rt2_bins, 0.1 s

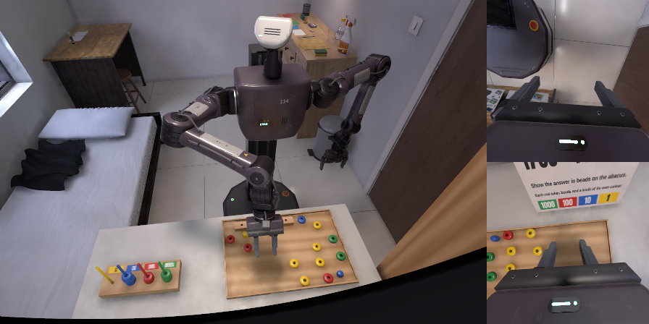R 613 -114 900, 50 -1 -87, -2 -100 0, 45. L 53 380 644, 0 0 -100, 0 100 0, 110. Base. Camera 976 -221 1697, -70 8 -71, 12 99 -1

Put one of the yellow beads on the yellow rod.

0 128 145 123 128 128 128 152 128 128 128 128 128 128 0 128 128 128
